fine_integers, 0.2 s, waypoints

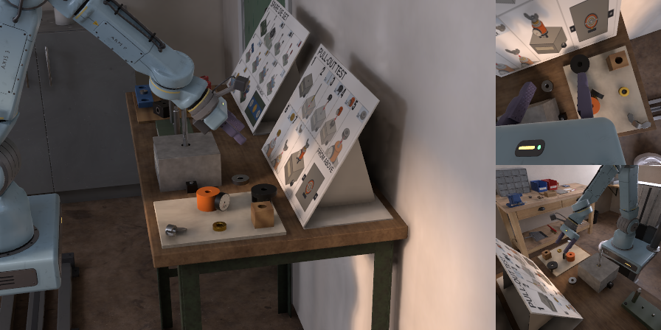R 579 -78 162, 68 -11 -73, -14 -99 2, 71. Camera 308 -1646 801, 16 90 -40, 98 -19 -2
57939,-7755,16154,28463,-1929,11335,7052

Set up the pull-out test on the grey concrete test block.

60501,-10293,11154,29314,685,11211,7051
